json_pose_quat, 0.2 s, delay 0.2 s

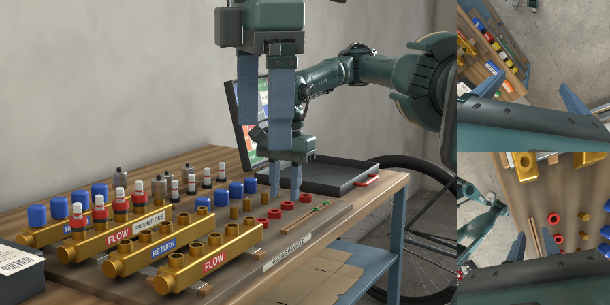R 303 -346 103, 1 0 -100, 71 -71 0, 34. L 504 230 362, 0 0 -100, 0 100 0, 110. Base. Camera 660 817 480, -20 -95 -24, -98 20 0
{"right": {"position": [0.303, -0.346, 0.103], "rotation": [0.002, 0.923, 0.384, 0.002], "gripper": 0.034}, "left": {"position": [0.504, 0.230, 0.362], "rotation": [0.000, 0.001, -1.000, 0.001], "gripper": 0.110}, "base": [0.000, 0.000, 0.000]}

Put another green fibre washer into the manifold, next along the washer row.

{"right": {"position": [0.231, -0.411, 0.091], "rotation": [0.002, 0.924, 0.383, 0.000]}, "left": {"rotation": [0.000, 0.001, -1.000, 0.000]}}
